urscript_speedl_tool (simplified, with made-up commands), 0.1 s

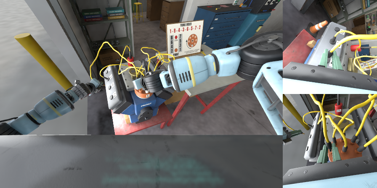R -22 412 425, -37 63 68, 88 -1 48, 14. L -310 513 499, 8 57 82, 63 -67 40, 14. Base. Head 0 52. Camera 1415, 0 79 62, 100 0 0

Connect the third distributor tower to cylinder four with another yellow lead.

right: speedl(in_tool([-0.025, -0.001, 0.017, 0.00, 0.00, 0.00]), a=5)
right: rq_move(255)
left: speedl(in_tool([-0.041, 0.001, 0.035, 0.00, 0.00, 0.00]), a=5)
left: rq_move(255)
set_base([0.000, 0.000, 0.00])
set_head([0.00, 0.00])
